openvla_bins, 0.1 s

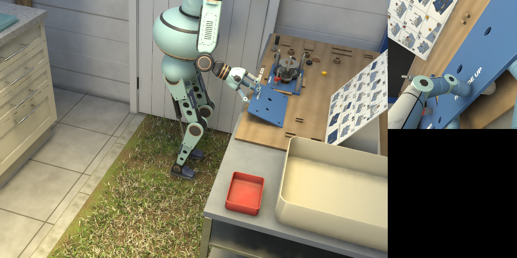R 267 -147 1660, 89 46 2, -37 69 62, 74, tips 0 16 126, 49 33 147, -50 32 147. Base. Camera 1755, 8 -80 -59

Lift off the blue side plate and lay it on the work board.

128 128 128 128 128 128 131 128 128 128 128 128 128 128 128 128 128 128 128
